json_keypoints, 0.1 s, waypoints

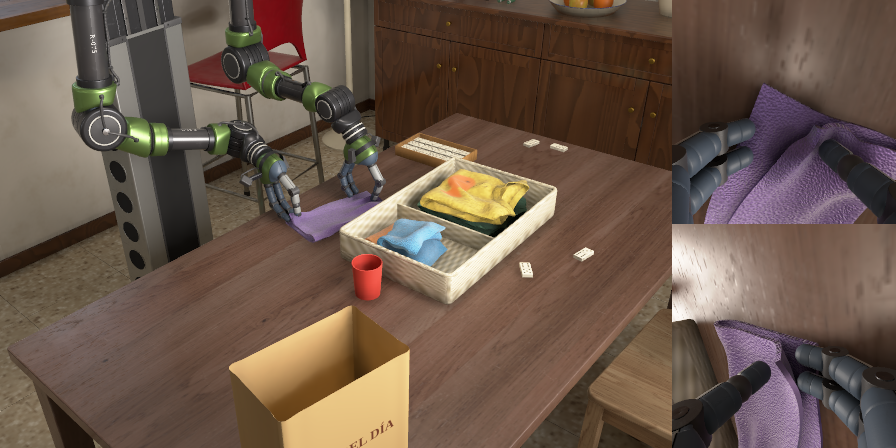R 381 -18 32, 60 -13 -79, -76 20 -62, 19, tips 0 -19 146, 12 17 146, -12 17 146. L 463 160 24, 2 0 -100, 100 -5 2, 48, tips 0 35 145, 12 -30 146, -12 -30 146. Base. Camera 1334 -1145 864, -51 69 -51, 82 57 -4
{"right": {"points": [308.5, -2.7, 126.3, 395.6, -22.0, 43.7, 366.1, -14.2, 19.9], "thumb": [0.0, -18.7, 145.5], "index": [11.5, 17.2, 146.5], "middle": [-11.5, 17.1, 146.5]}, "left": {"points": [460.1, 160.7, 143.6, 496.6, 158.6, 24.4, 428.8, 161.8, 22.9], "thumb": [0.0, 35.0, 144.9], "index": [11.5, -29.7, 146.2], "middle": [-11.5, -30.3, 146.1]}, "base": [0.0, 0.0, 0.000]}

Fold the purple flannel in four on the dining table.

{"right": {"points": [303.9, -2.0, 128.8, 390.1, -21.1, 45.6, 362.1, -13.6, 23.0], "thumb": [0.0, -17.7, 145.2], "index": [11.5, 16.3, 146.3], "middle": [-11.5, 15.3, 146.4]}, "left": {"points": [452.0, 159.9, 143.6, 489.1, 158.2, 24.4, 420.4, 161.6, 22.8], "thumb": [0.0, 36.4, 146.1], "index": [11.5, -28.7, 146.2], "middle": [-11.5, -29.5, 146.3]}}
